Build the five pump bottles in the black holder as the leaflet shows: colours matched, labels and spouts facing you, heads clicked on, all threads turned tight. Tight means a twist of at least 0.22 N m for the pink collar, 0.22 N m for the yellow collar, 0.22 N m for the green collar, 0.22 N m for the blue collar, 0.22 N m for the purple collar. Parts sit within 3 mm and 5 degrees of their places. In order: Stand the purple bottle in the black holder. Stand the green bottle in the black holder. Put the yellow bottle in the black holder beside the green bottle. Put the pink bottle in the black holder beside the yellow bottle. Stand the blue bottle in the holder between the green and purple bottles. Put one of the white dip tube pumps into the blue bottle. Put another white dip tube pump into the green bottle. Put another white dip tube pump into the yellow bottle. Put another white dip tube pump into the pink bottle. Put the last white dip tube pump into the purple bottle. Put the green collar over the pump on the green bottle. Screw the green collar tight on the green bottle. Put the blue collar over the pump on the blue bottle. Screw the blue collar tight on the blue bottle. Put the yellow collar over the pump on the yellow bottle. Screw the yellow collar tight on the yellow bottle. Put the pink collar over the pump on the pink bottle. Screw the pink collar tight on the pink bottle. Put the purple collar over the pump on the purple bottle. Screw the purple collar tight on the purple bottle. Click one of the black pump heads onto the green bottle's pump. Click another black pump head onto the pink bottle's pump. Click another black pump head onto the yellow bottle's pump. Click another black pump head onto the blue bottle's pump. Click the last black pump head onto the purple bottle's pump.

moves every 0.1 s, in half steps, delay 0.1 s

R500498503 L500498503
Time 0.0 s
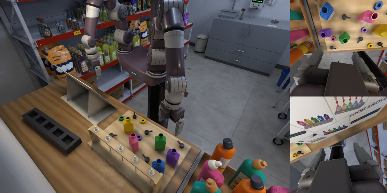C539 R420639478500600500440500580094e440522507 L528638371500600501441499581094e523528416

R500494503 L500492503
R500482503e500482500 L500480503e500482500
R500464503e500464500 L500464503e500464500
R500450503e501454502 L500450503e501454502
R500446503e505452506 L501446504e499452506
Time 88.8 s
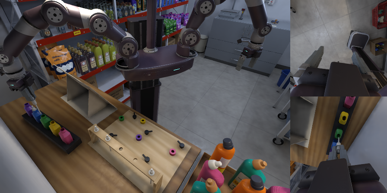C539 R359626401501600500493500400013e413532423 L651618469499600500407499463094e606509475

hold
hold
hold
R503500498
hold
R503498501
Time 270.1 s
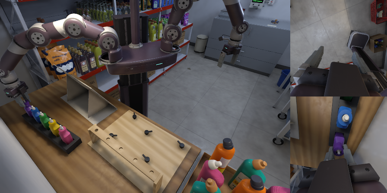C539 R324656424500600500470500405032e379559439 L627618479499600500407499463094e582508486

R502506499503614501500
R503506501503614501500
R504504499500612500500
R504506499500612500500
R503508498500614500500
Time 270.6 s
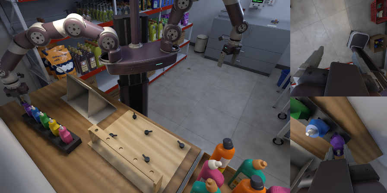C539 R324656424500600500403500477032e379559439 L627618479499600500407499463094e582508486

R502508496500614500500
R501508497500614500500
R501510497500614500500
R501510497500612500500
R501510497500614500500
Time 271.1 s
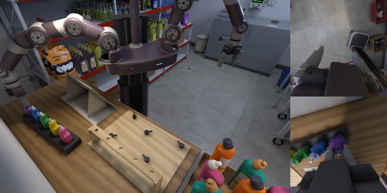C539 R325656424500600500431500572032e379558439 L627618479499600500407499463094e582508486

R499510498500614500500
R499510498502614499500
R499510498502614499500
R497510499502614499500
R498510501501612502500
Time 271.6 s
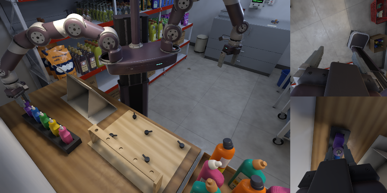C539 R325656423500600500526500596032e379558439 L628618479499600500407499463094e582508486

R498510501501612502500
R500512500502614499500
R500512500502614499500
R498512501503614501500
R498512501503614501500
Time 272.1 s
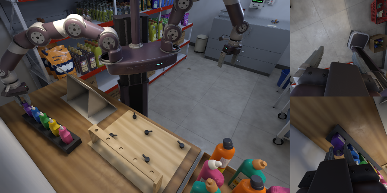C539 R325656423500600500596500527032e378559439 L628618479499600500407499463094e582508486

R498512501502614499500
R498512501500614500500
R498512501503614501500
R498512501503606501500
R500512500502568499500
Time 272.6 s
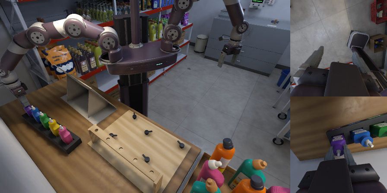C539 R324656424500600500572500431032e378559439 L628618479499600500407499463094e582508486

hold
hold
hold
R500510500501456502513
R500506500500408500500
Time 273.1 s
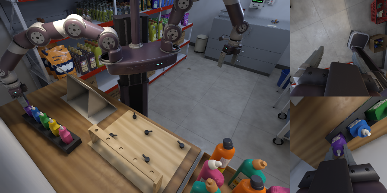C539 R324656424500600500549499413032e378559439 L628618479499600500407499463094e582508486

R500502500502388499500
R500492500500388500500
R503492501500388500500
R504494502500388500500
R503496501498388501500
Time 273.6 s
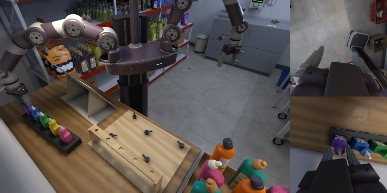C539 R324656424500600500599500488045e378558439 L627617479499600500407499463094e582508486

R502498499498388501500
R500500500500388500500
R500500500500388500500
R503498501499386498500
R503498501500386500500
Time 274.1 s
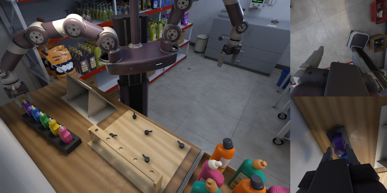C539 R324656424499600500561500579045e378558439 L627618479499600500407499463094e582508486

R503498501500388500500
R502498499500388500500
R500498500500388500500
R500498500500388500500
R503498501500388500500
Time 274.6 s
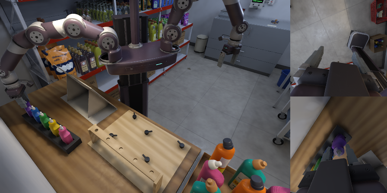C539 R324656424500600500463500593045e378558439 L627618479499600500407499463094e582508486

R503498501500388500500
R503498501500388500500
R500500500500388500500
R502500499500388500500
R503498501500388500500
